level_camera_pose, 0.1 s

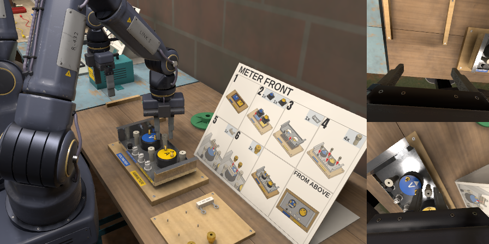R -56 515 849, 0 100 0, 99 0 12, 25. L -257 444 1032, 0 100 0, 53 0 -85, 110. Base. Camera 595, 0 49 87, 100 0 0
R486629462500600500599500512025 L436611508500600500553500415110 B500500500

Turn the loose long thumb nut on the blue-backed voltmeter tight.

R486629462500600500582500557025
